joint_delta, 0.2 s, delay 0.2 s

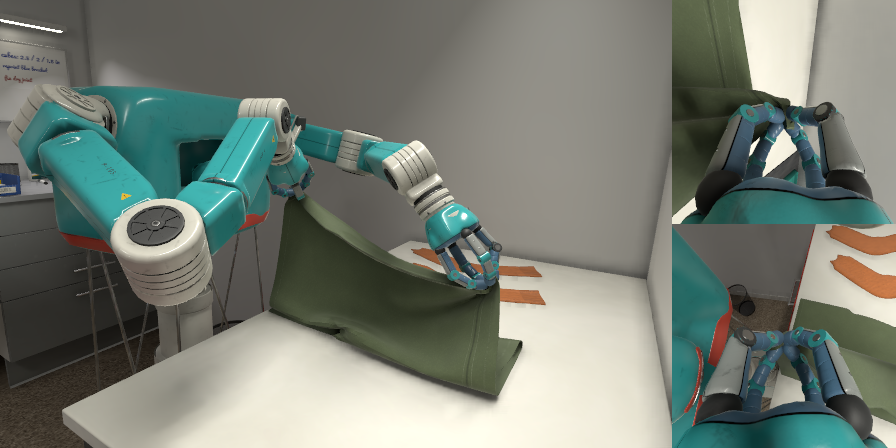R joints 57 28 -43 131 80 -71 147, 266 48 1063, -14 77 -62, 63 -41 -66, 3, tips 0 -9 120, 8 0 120, 0 7 119, -11 0 119. L joints 84 6 -67 52 45 -63 -79, 649 -63 961, 63 -14 -76, 68 58 46, 6, tips 0 11 120, 8 0 118, 0 -9 119, -8 0 119. Torso joints 453. Base. Camera 661 -713 1177, -37 91 -21, 93 38 2

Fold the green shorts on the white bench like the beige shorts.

R519432451430445522495497t500519487i473500477m500474479r528500479 L483532503532500503497494t500481486i474500480m500527478r526500478
